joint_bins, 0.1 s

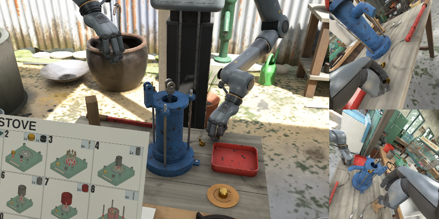R joints 113 95 -129 137 89 -24 4, 468 -186 343, 0 1 -100, 60 80 0, 23, tips 17 27 123, 25 66 124, 6 67 124, -13 40 66. L joints -21 33 -35 110 15 -37 -2, 361 157 16, 1 1 -100, -80 60 0, 9, tips 17 -34 123, 25 -59 124, 6 -58 124, -14 -43 56. Torso joints 673. Base. Camera 1312 126 685, -85 -15 -51, -17 98 0

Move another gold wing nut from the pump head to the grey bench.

128 128 128 128 128 128 128 61 128 128 128 128 128 128 128 128 128 128 128 128 128 128 128 128 128 128 128 28 128 128 128 128 127 128 128 127 128 128 128 128 128 128 128 128
